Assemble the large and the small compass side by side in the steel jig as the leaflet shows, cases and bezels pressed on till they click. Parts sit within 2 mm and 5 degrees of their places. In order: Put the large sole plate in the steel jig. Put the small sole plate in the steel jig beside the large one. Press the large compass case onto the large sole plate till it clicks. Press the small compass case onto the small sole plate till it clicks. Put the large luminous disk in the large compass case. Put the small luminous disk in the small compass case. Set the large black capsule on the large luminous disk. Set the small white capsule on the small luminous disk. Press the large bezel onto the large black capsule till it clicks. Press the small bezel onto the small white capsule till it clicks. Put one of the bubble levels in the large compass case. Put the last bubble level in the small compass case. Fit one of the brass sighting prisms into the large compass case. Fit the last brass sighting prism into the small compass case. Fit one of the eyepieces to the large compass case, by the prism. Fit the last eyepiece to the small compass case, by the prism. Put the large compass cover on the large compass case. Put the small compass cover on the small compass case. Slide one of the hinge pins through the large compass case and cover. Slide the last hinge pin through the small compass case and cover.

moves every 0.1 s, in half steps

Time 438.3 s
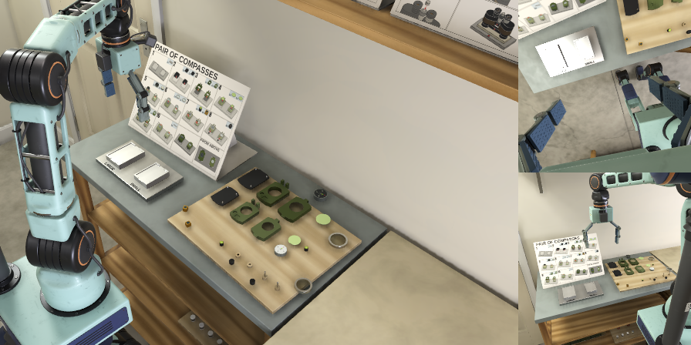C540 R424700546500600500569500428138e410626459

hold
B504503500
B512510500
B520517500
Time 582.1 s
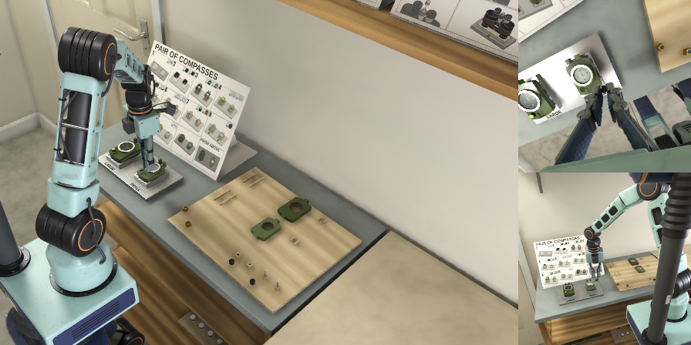C540 R426758562500600499559499419010e424633492

R445514559
R467524538
R485530516
R496524506
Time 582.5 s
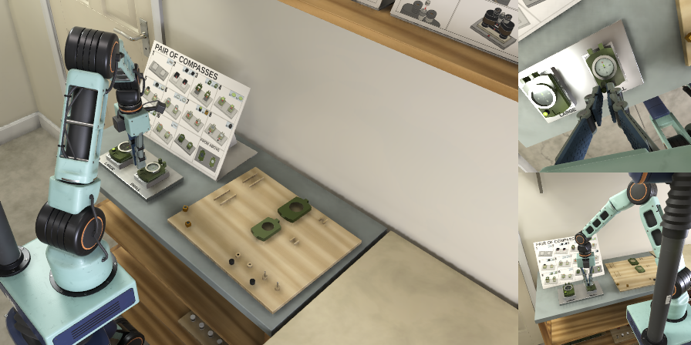C540 R420763569500600499559499419010e424637501

R498514501
R500506500
hold
hold
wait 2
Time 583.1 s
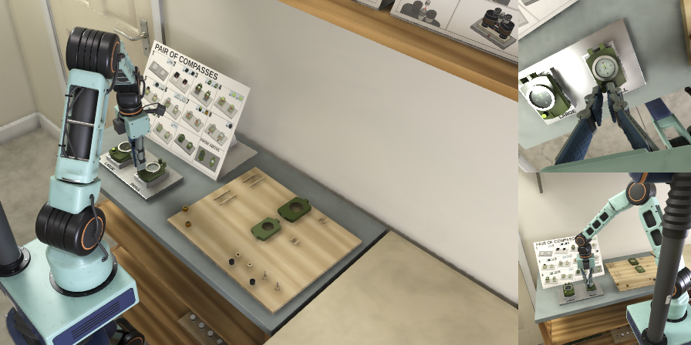C540 R420765569500600499559499419010e424638502

R502508499
R502516499
R500516500
R500510500
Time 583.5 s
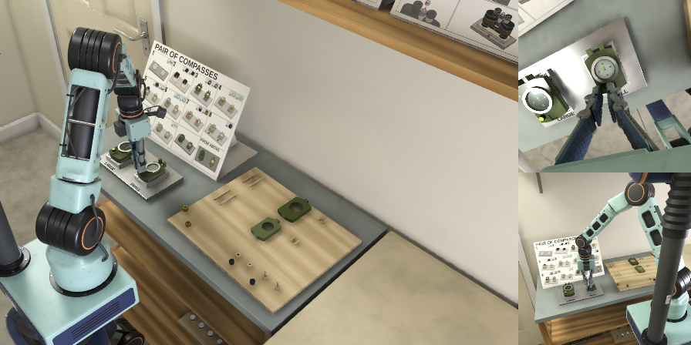C540 R420767569500600499559499419010e424639504

R500508500
R500508500
hold
hold
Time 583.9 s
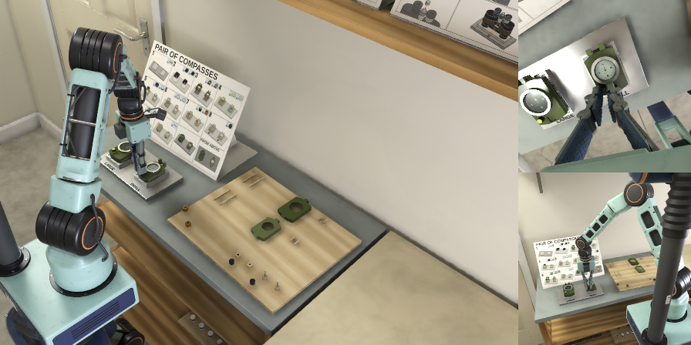C540 R420769569500600499559499419010e424639504

hold
R500500500500500500510
R500500500500500500507
hold
hold
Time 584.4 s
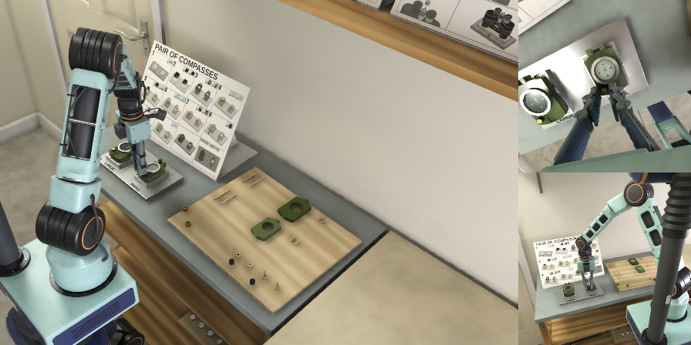C540 R420769569500600499559499419017e424639504

hold
hold
R500486500
R502474499500498500518
R510464488500490500500
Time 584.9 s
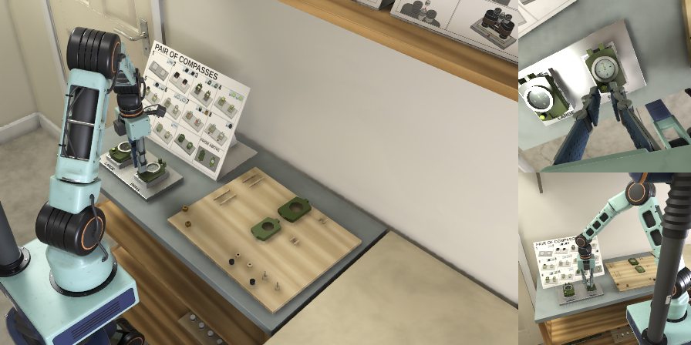C540 R420765569500600499560499420024e424638503

R519464476498480501500
R528478466498470501500
R534494459500464500500
R535500457500462500500
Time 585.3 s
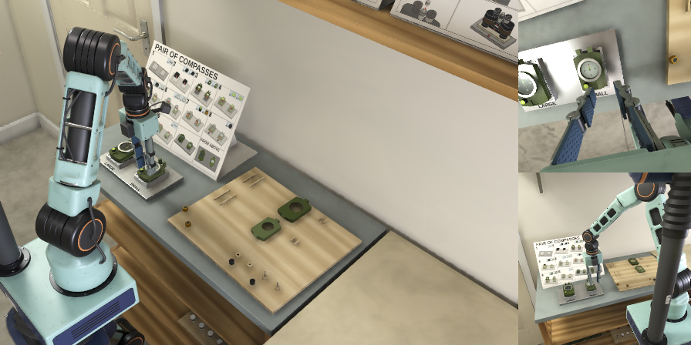C540 R427761561500600499577500437035e425634495

R533500458500462500500
R533500458500462500500
R536500459500464500500
R535500457498464501500
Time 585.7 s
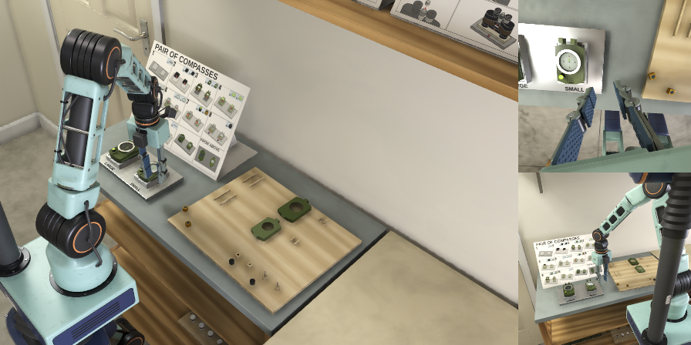C540 R435761552500600500592500461035e427632488

R535500457497462499500
R535500457499462498500
R535500457500462500500
R533500458498462501500
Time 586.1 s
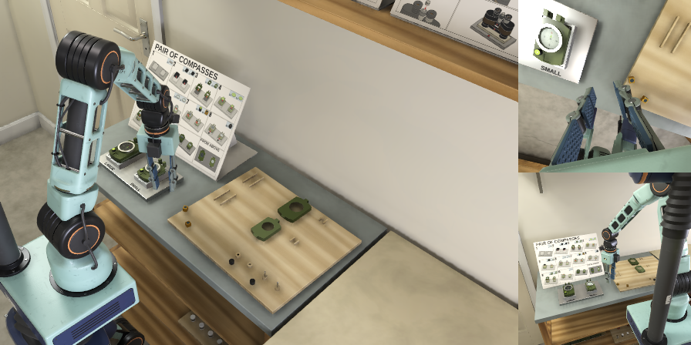C540 R442761543500600500599500490035e428630481

R535500457498464501500
R535500457500464500500
R535502457499462498500
R535500457499462498500
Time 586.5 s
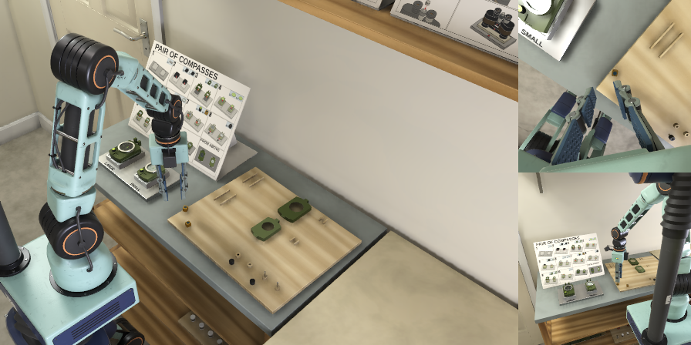C540 R450761533500600500598500518035e427629476

R533500458498462501500
R533500458500462500500
R533502458499462498500
R530508461499466498500
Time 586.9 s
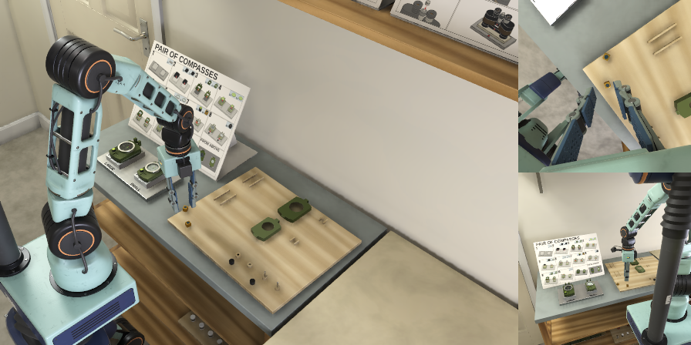C540 R458761524500600501589500545035e427628471

R526518467498472501500
R517528478498482501500
R508534493e534510506
R502528499
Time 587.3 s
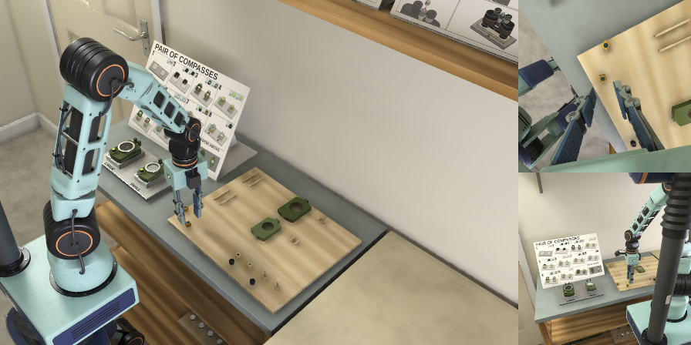C540 R461767520499600500584501555035e432629472

R500516500
hold
hold
R502500499
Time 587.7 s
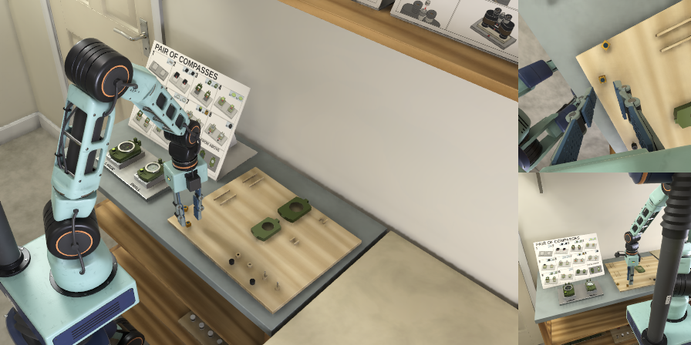C540 R461769520500600500584500555035e434630472

hold
hold
hold
R498510501500500500486
R497520503
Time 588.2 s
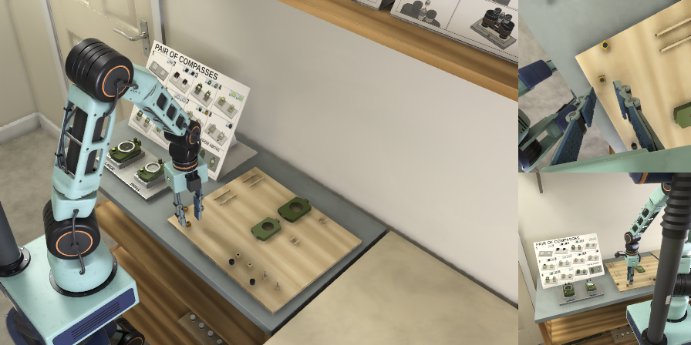C540 R461770520500600500584500555035e435630473

R499526503
R500526500
R500520500
R500512500
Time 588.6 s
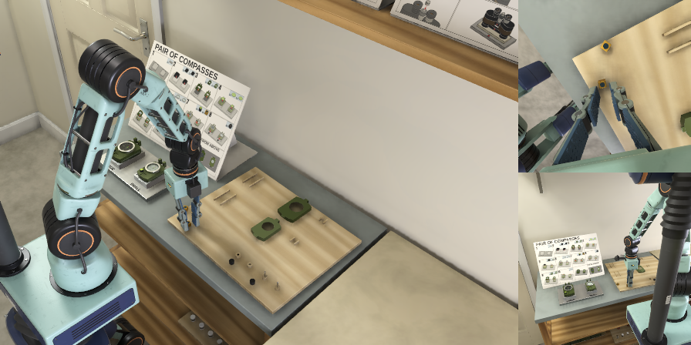C540 R461775521499600500584501555021e439632476

hold
hold
R500500500500500500487
hold
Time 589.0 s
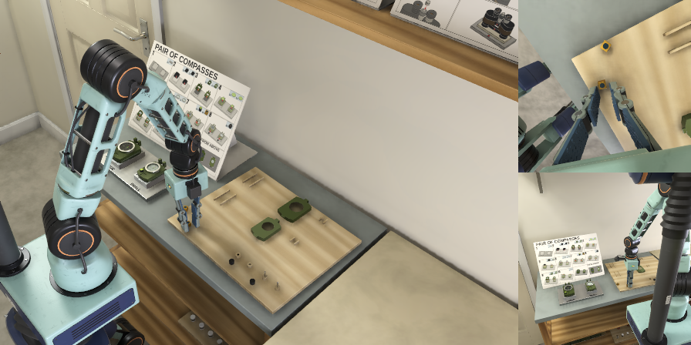C540 R461775521500600500584501555019e440632476

hold
hold
hold
R500500500500500500495
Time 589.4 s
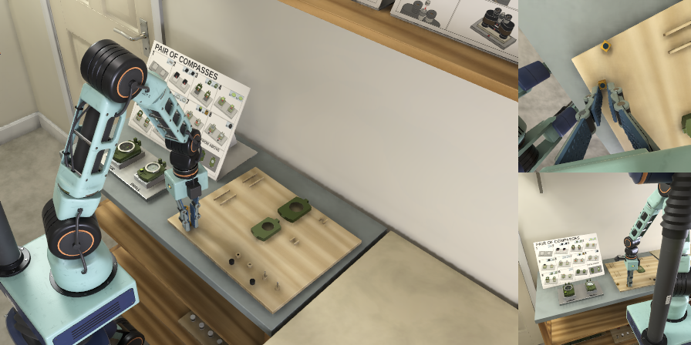C540 R461775521499600500584501555012e440632476

R500500500500500500504
hold
hold
hold
hold
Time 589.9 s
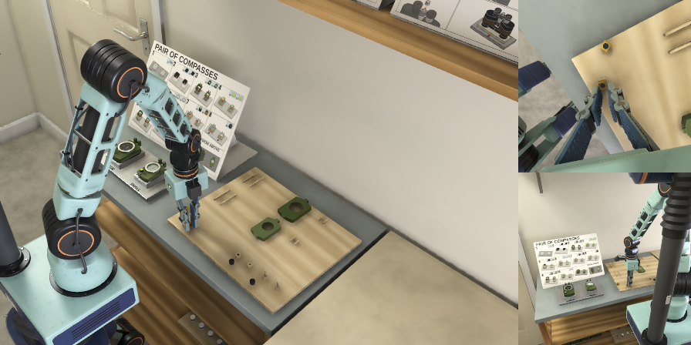C540 R461775521500600500584501555012e440632476

R500488500
R498472501
R498448501
R496432501498502501500
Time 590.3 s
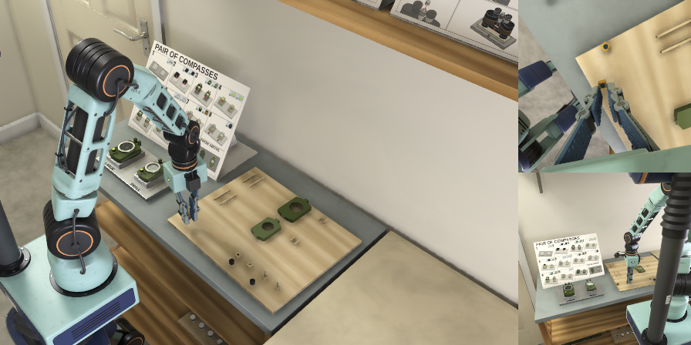C540 R461767521500600500584500554012e434630473

R482432515499512503500
R467446536501520502500
R451472553500528500500
R442492561500534500500
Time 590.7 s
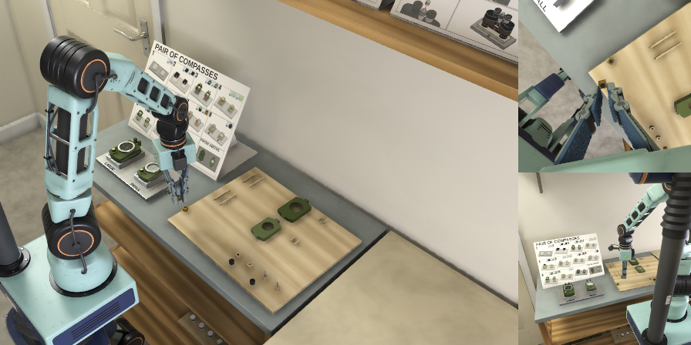C540 R452758529500600499592500539012e425627470

R439500564500538500500
R439500564501538502500
R439500564503536501500
R439500564503536501500
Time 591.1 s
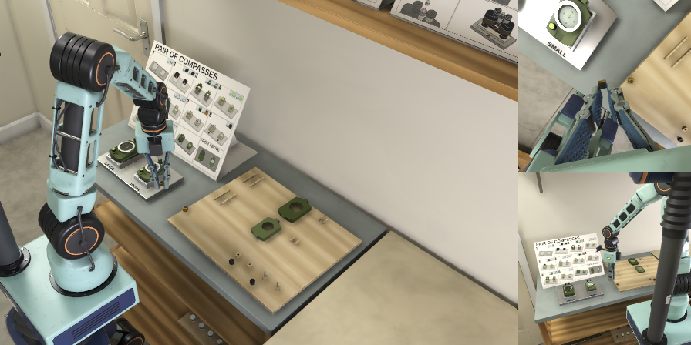C540 R438758543500600499599500512012e426629477

R439500564501538502500
R439500566500538500500
R440502563502536499500
R440500561503536501500
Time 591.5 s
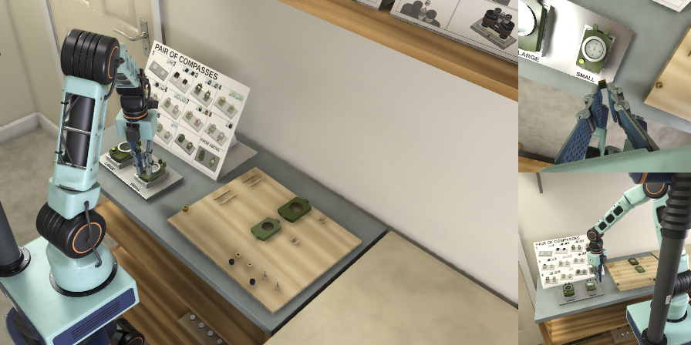C540 R424758557500600499599500483012e427632487

R438500562503538501500
R440500563500538500500
R439500564500536500500
R440500563503536501500
